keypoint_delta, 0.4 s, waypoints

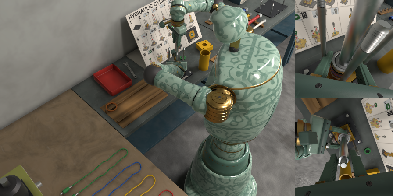R 123 1028 1368, 0 100 0, -48 0 88, 30. L 124 1172 1366, 3 50 87, 100 0 -4, 47. Base. Camera 1271, -3 73 68, 100 4 0

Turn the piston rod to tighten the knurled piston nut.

R500501500486499525515499473 L500500500491499500511499499 B500500500
